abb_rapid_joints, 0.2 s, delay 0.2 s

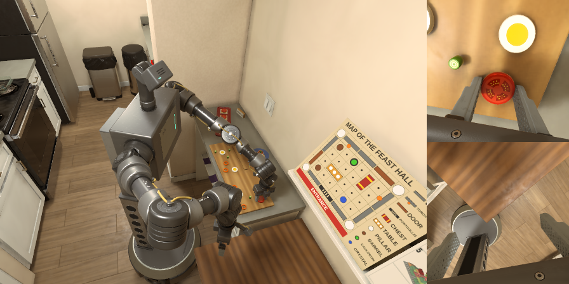R joints -56 134 48 119 -65 12 157, 458 -349 261, 0 0 -100, 0 -100 0, 110. L joints 75 -18 -131 20 -61 27 -102, 625 40 27, 0 0 -100, 89 46 0, 44. Torso joints 926. Base. Camera 461 -805 1217, -11 72 -69, 98 19 4
T_ROB_R: MoveAbsJ [-56.1,134.1,47.6,119.1,-64.6,12.2,157.3], vmax, fine, tool0;
T_ROB_R: g_MoveTo 110.0;
T_ROB_L: MoveAbsJ [75.4,-17.6,-131.1,20.3,-61.3,27.3,-102.3], vmax, fine, tool0;
T_ROB_L: g_MoveTo 43.7;
Set_torso [926.2];
Set_base [0.0,0.0,0.0];

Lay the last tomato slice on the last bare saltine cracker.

T_ROB_R: MoveAbsJ [-56.2,134.4,47.7,119.1,-64.6,12.2,157.6], vmax, fine, tool0;
T_ROB_L: MoveAbsJ [78.6,-8.7,-114.1,35.6,-67.4,11.0,-103.1], vmax, fine, tool0;
T_ROB_L: g_MoveTo 43.0;
